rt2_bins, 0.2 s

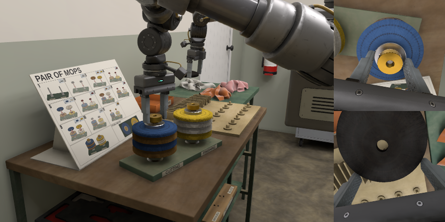R 607 -482 165, 8 -3 -100, -9 -100 2, 106. L 473 194 150, 0 0 -100, 38 92 0, 52. Camera 93 913 405, 41 -87 -28, -90 -43 0

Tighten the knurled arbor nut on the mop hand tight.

0 128 128 128 128 128 128 30 128 128 128 128 128 138 227
